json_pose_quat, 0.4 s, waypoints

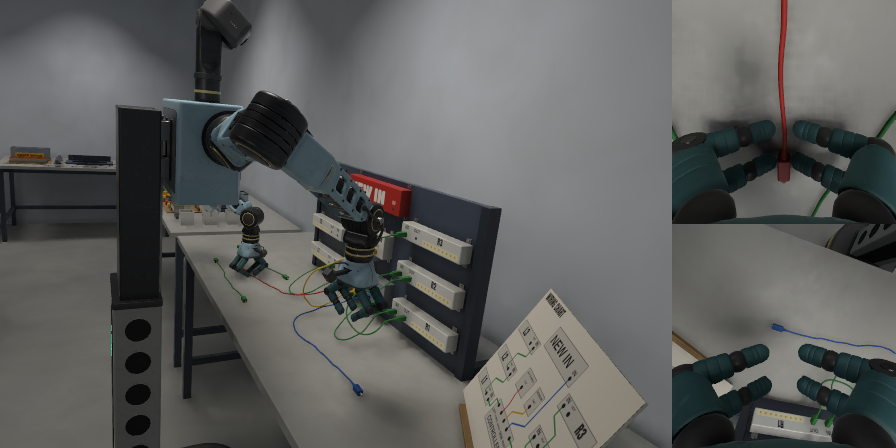R 288 -401 173, 2 1 -100, -30 95 0, 24, tips 19 -20 109, 19 20 109, -19 20 109, -19 -20 109. L 285 367 -8, -1 2 -100, -95 -31 0, 14, tips 19 15 108, 19 -15 108, -19 -15 109, -19 15 109. Base. Camera -184 -1214 589, 44 87 -22, 90 -43 9
{"right": {"position": [0.288, -0.401, 0.173], "rotation": [0.011, -0.150, 0.989, 0.004], "gripper": 0.024, "thumb": [0.019, -0.020, 0.109], "index": [0.019, 0.020, 0.109], "middle": [-0.019, 0.020, 0.109], "ring": [-0.019, -0.020, 0.109]}, "left": {"position": [0.285, 0.367, -0.008], "rotation": [0.004, -0.809, 0.587, 0.008], "gripper": 0.014, "thumb": [0.019, 0.015, 0.108], "index": [0.019, -0.015, 0.108], "middle": [-0.019, -0.015, 0.109], "ring": [-0.019, 0.015, 0.109]}, "base": [0.000, 0.000, 0.000]}

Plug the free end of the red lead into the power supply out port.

{"right": {"position": [0.288, -0.401, 0.174], "thumb": [0.019, -0.021, 0.108], "middle": [-0.019, 0.021, 0.109]}, "left": {"position": [0.285, 0.367, -0.009], "rotation": [0.005, -0.809, 0.587, 0.009], "gripper": 0.000, "thumb": [0.019, 0.007, 0.110], "index": [0.019, -0.008, 0.110], "middle": [-0.019, -0.014, 0.109]}}
